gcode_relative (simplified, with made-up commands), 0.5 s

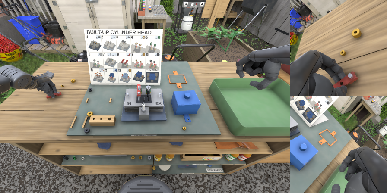R 369 -328 245, 0 -1 -100, 97 26 0, 16, tips 18 25 106, 17 68 108, 6 43 74, -10 40 66, -22 39 59. L 530 510 22, 0 0 -100, -94 -33 0, 11, tips 15 -34 124, 24 -60 125, 7 -59 126, -10 -42 56, -22 -42 51. Base. Head 0 45. Camera 71 -1 495, 68 0 -73, 0 -100 0

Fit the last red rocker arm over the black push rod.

T2 G91 G1 X-7.3 Y-52.3 Z50.8 A-0.3 B0.3 C-11.0 S0.0
